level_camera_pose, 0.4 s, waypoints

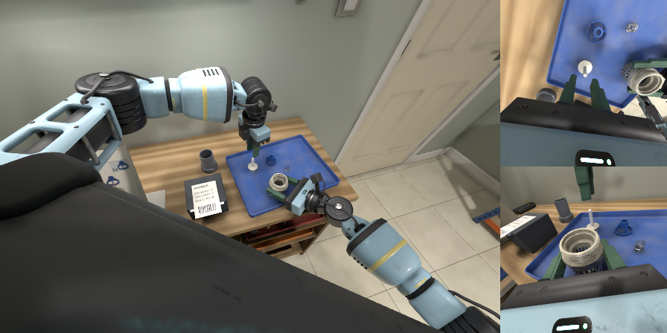R 86 538 351, -76 25 61, 63 0 78, 60. L 9 478 451, -1 100 -1, 54 0 -84, 27. Base. Head 23 52. Camera 585, 0 78 62, 100 0 0
R521634338424525561563500578060 L502619363499600499554500416027 B500500500 E500500

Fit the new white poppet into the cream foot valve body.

R521634338424525561563500578050 L503620363499600500554501416027
